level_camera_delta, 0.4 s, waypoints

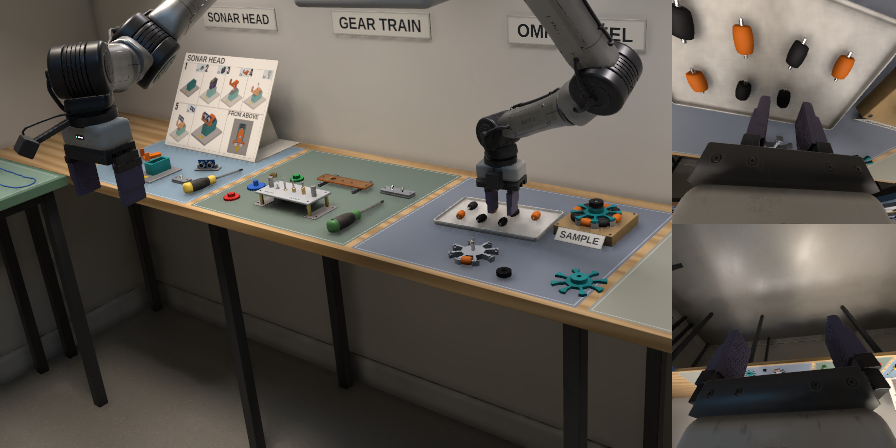R -371 396 1135, 0 100 0, -79 0 62, 94. L 282 731 1707, 0 100 -1, 84 -1 -54, 34. Base. Camera 1600, -4 39 92, 99 11 0

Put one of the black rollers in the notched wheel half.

R500500500 L500526500500500500500 B500500500
